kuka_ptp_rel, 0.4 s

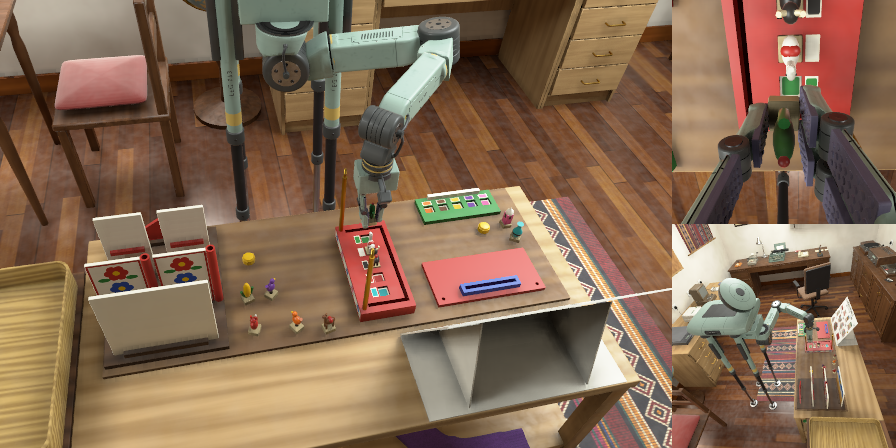R joints -86 100 83 124 78 90 -41, 587 154 859, 0 2 -100, 3 -100 -2, 21. Torso joints 613. Base. Camera 1439 -100 1782, -66 14 -74, 15 99 5

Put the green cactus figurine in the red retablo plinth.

PTP_REL {A1 0.21, A2 -3.16, A3 4.31, A4 1.69, A5 5.15, A6 -2.34, A7 -2.73}
GRIP(0.4)
SET_torso({t1 1.9})
